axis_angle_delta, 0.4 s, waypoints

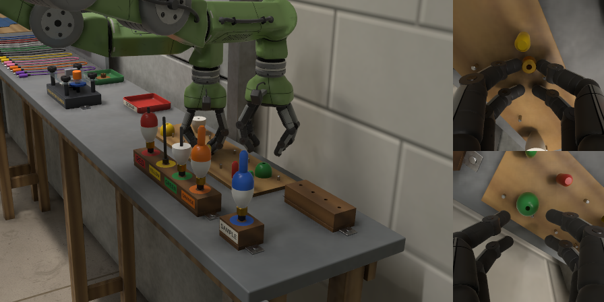R 627 -55 60, 0 0 -100, -60 80 0, 42, tips 18 -29 147, 18 29 147, -18 29 147, -18 -29 147. L 573 105 16, 0 1 -100, -86 50 0, 15, tips 19 16 147, 18 -15 147, -18 -12 146, -18 13 146. Base. Camera -74 -1001 500, 50 79 -36, 85 -53 2

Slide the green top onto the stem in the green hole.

right position: 0.0 0.0 0.0; thumb: 0.0 0.0 0.0; index: 0.0 0.0 0.0; middle: 0.0 0.0 0.0; ring: 0.0 0.0 0.0
left position: -0.6 -0.2 3.2; rotation: 0.00 0.03 1.00 3.3; gripper: 0.0; thumb: 0.0 -0.7 -0.2; index: 0.0 1.1 -0.5; middle: 0.0 0.9 -0.4; ring: 0.0 -0.8 -0.4
base: 0.0 0.0 0.0
